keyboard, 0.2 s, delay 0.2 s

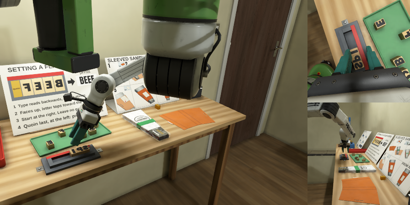R -262 465 714, -46 87 -21, -41 0 91, 40. Base. Camera 539, 2 39 92, 100 -6 0

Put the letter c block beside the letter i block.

> d4 r1 w30 e14 l1
